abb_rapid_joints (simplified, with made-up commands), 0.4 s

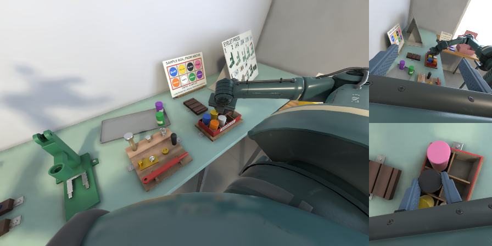R joints 76 89 -91 123 47 -83 -79, 387 -491 69, 29 -50 -82, -87 -50 0, 37. L joints 69 36 -22 81 -51 82 -38, 501 149 430, -2 -100 -7, -100 2 7, 110. Torso joints 394. Base. Head -36 45. Camera 95 -48 468, 57 -42 -70, -59 -81 0
T_ROB_R: MoveAbsJ [76.5,88.9,-91.1,122.7,46.5,-82.5,-79.1], v10, fine, tool0;
T_ROB_R: g_MoveTo 37.3;
T_ROB_L: MoveAbsJ [68.7,36.2,-22.4,80.6,-51.4,81.9,-38.4], v10, fine, tool0;
T_ROB_L: g_MoveTo 110.0;
Set_torso [394.3];
Set_base [0.0,0.0,0.0];
Set_head [-36.3,44.8];

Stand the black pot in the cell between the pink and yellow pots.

T_ROB_R: MoveAbsJ [76.2,88.6,-91.3,122.5,46.2,-82.4,-78.7], v10, fine, tool0;
T_ROB_R: g_MoveTo 34.7;
Set_base [-0.1,0.0,0.0];
